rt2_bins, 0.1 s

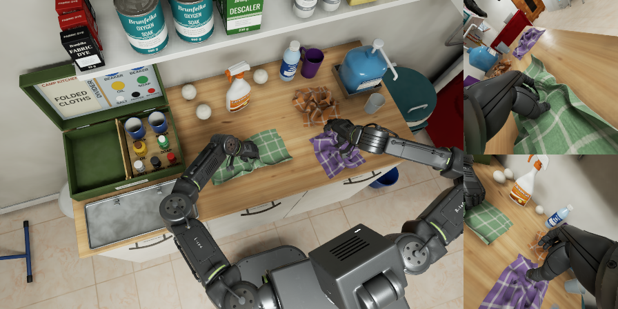R 473 -246 1082, 3 1 -100, 99 15 3, 53, tips 13 7 105, 18 72 106, 3 72 105, -11 73 102, -24 74 92. L 535 23 914, 0 -2 -100, 8 100 -2, 6, tips 15 -29 104, 17 -55 104, 3 -40 105, -10 -41 103, -23 -43 92. Base. Camera 138 225 2077, 35 -11 -93, -29 -96 1

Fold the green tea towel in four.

0 128 128 128 128 128 128 88 128 128 128 128 128 128 128 128 128 128 128 128 128 128 128 128 128 129 128 128 128 254 128 128 128 128 128 128 128 128 128 128 128 128 128 128 128 128 128 128
